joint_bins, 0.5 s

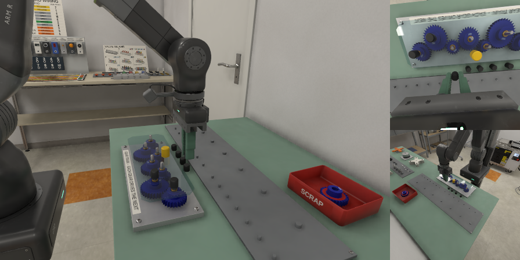R joints -1 30 99 0 50 2, 481 -56 66, 0 0 -100, 1 100 0, 17. Torso joints 391. Base. Camera 310 -550 323, 33 87 -35, 94 -34 3

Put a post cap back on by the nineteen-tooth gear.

127 104 160 128 120 129 0 128 128 128 128
